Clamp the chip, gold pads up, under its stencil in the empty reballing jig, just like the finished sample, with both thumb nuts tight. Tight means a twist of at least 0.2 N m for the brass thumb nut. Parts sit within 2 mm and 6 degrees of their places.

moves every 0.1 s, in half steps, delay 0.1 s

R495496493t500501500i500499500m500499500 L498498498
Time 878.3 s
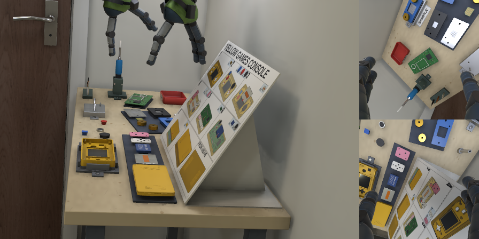C514 R502553605500600500579500561126t500425646i512574647m488574647e464467552 L470552673538588529431548446126t500575645i512426647m488426647e392496613

R487508492t500509500i500491500m500491500 L496500501502494498500
R474526490500498500500t500512500i500488500m500488500 L495504507503486495500
R453558483500496500500t500511499i500489499m500489499 L490510514505468491500
R431590472502492500500t500510499i500490499m500490499 L484516525506448487500
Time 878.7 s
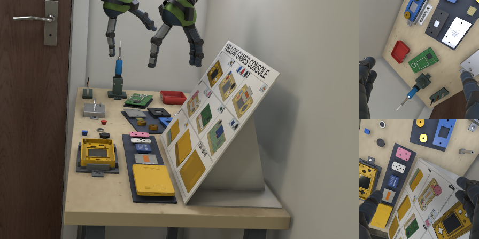C514 R500556604500600500578500562108t500437646i512562647m488562647e462470552 L469553674537587533435550442126t500575645i512426647m488426647e391497612

R413618461504490497500t500511500i500489500m500489500 L473526533507422481500
R401630446507490495500t500512500i500488500m500488500 L459534537506396475500
R399624434511492492500t500512500i500488500m500488500 L444544529502374471500
R405610423515494490500t500512500i500488500m500488500 L430550519495358466500
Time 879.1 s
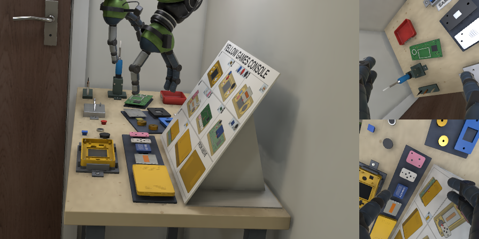C514 R486576598502600502575497566080t500451645i512548647m488548647e450493541 L464558681526582552476557422126t500575645i512426647m488426647e386502610

R419584419518496487500t500502500i500499500m500499500 L423556500486350464500
R434556415524500482500t500511499i500491500m500491500 L422560480478346461500
R450524413528502482500t500504500i500496500m500496500 L429564458467348458500
R462494411529506479500t500511499i500491499m500491499 L438564441459350458500
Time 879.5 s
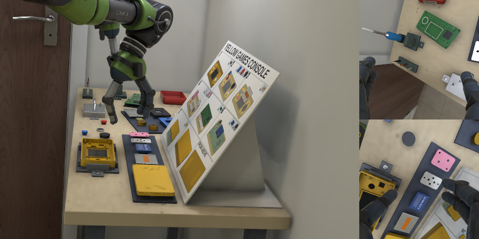C514 R475587586510599514574484566061t500461645i512539647m488539647e433512520 L452567680497585553552547429126t500575645i512426647m488426647e379508605

R471470413529508479500t500523495i500481497m500481497 L453560428451358457500
R475452415527508480500t500499500i500501500m500501500 L470554422447368458500
R478444420525508480500i500506501m500506501 L484542423449384459500
R479440428522508483500 L496532432452402463500
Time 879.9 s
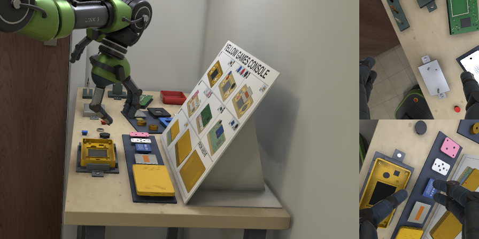C514 R471581573521594528573466559051t500466645i512534646m488534646e419520499 L446576668489597522596516478126t500575645i512426647m488426647e371512601

R483448440516508485500 L502520445461426470500
R485458454513506490500 L504512461470446478500
R490472471 L504504475482466487500
R494484485 L502502486
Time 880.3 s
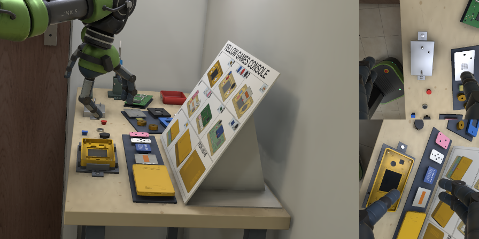C514 R469574565528590534573457553059t500462645i512538647m488538647e411521488 L446579660499600502599501512126t500575645i512426647m488426647e367514598

hold
hold
hold
hold
hold
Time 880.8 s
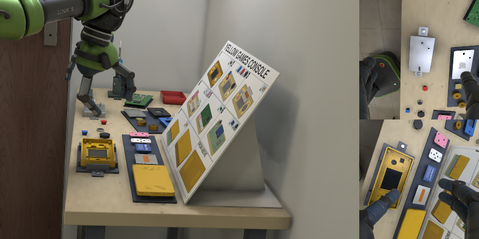C514 R469573564528589535573456553059t500462645i512538647m488538647e411521487 L446579659500600500599500515126t500575645i512426647m488426647e367515597

hold
R497498496 L497496496
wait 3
R500500498 L498498498
L496498501
L494498501 B500500498
L492498503 B500500497
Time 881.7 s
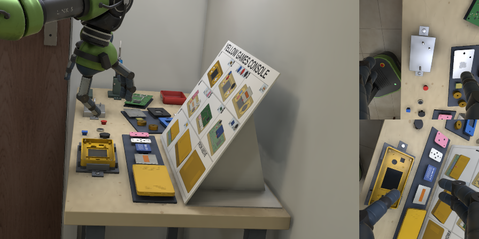C514 R469573564528589535573456553059t500462645i512538647m488538647e410521487 L446579659500600500599500515126t500575645i512426647m488426647e367515597

L490498503500498500500 B500500496
L486498504 B500500495
L485500506500496500500 B500501494
L481500507500496500500 B500501493
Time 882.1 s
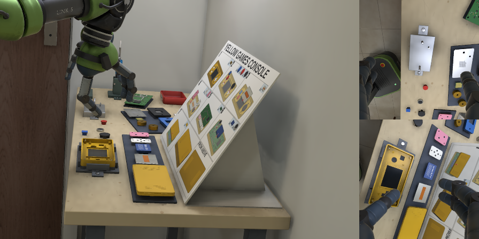C514 R469573562529589534574456552059t500462645i512538647m488538647e410521486 L447579659500600500599500514126t500575645i512426647m488426647e367515597

L477500510500496500500 B501501491
L474498512500494500500 B501500490
L472498512500494500500 B500500490
L470498515500494500500 B500501489
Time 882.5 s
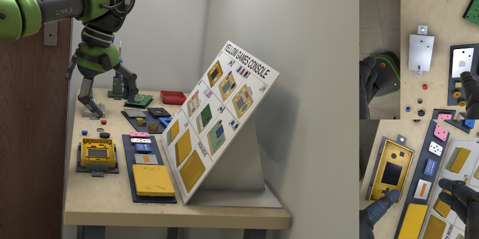C514 R471573559530589533575456550059t500462645i512538647m488538647e409521485 L447579659500600500599500514126t500575645i512426647m488426647e367516597

L468498515500494500500 B501501487
L464498518500494500500 B501501486
L462500518500492500500 B500501486
L458500518500492500500 B500501485
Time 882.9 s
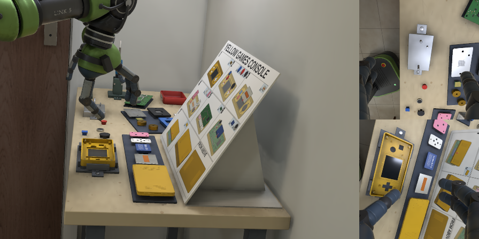C514 R472573555531589532577456546059t500462645i512538647m488538647e408521484 L447579659500600500599500514126t500575645i512426647m488426647e368516596

L457498521500492500500 B501501484
L455496521500492500500 B501501483
L453498523500490500500 B500501482
L451500524500490500500 B500501481
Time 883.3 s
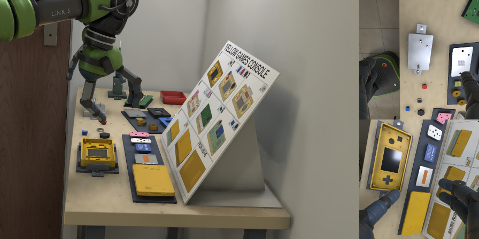C514 R474573550533589531579456543059t500462645i512538647m488538647e406521482 L448579658500600499599500513126t500575645i512426647m488426647e369517596

L447498526502488500500 B501501481
L445498527502488500500 B501501480
L444498529500488500500 B501501479
L443498527500488500500 B501502478
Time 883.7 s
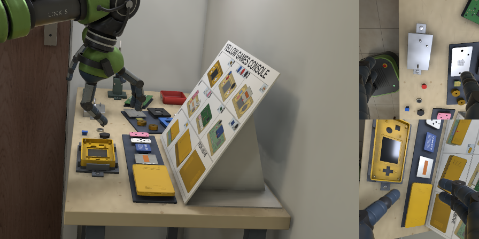C514 R475573544535589529582456538059t500462645i512538647m488538647e404521480 L448579658500600500599500514126t500575645i512426647m488426647e369518594

L442498529500488500500 B501502478
L440498529500488502500 B501501478
L438500530500488502500 B501501477
L436498530500488502500 B500502476
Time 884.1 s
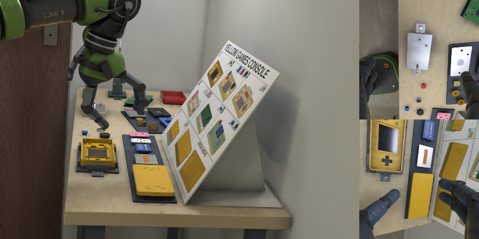C514 R477573537536589526584456532059t500462645i512538647m488538647e401521478 L448579658500600500599500514126t500575645i512426647m488426647e371519593

L436498532502488500500 B500502476
L434498532500488500500 B501501476
L434500532500486500500 B501501475
L434498534500486500500 B501502475
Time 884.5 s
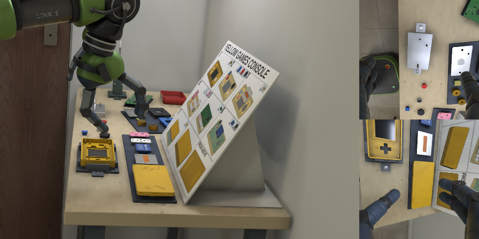C514 R478573528538589523586456525059t500462645i512538647m488538647e398521476 L448579658500600500599500513126t500575645i512426647m488426647e372520592

L432500533500486500500 B501502475
L430498535500486500500 B501502475
L430498535500486502500 B501501474
L430498535502486502500 B501501474
